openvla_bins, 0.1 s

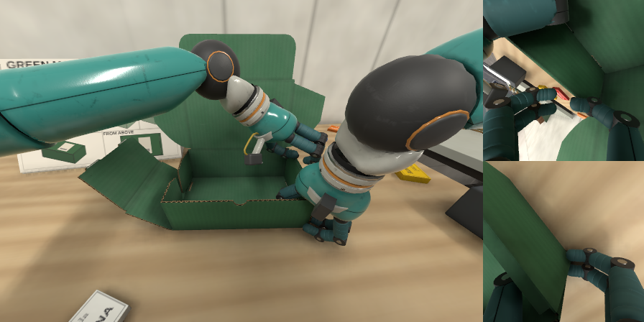R 115 115 303, -5 67 74, 81 46 -37, 4, tips 0 -11 129, 12 12 131, -12 10 130. L 131 -7 337, 72 49 49, -54 -5 84, 17, tips 0 17 127, 12 -17 130, -12 -17 131. Base. Head 0 33. Camera 270, 0 -84 -54

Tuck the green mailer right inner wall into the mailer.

128 128 128 128 128 128 4 128 128 128 128 128 128 128 128 128 128 128 128 128 128 128 78 128 128 128 128 128 128 128 128 128 128 128 128 128 128
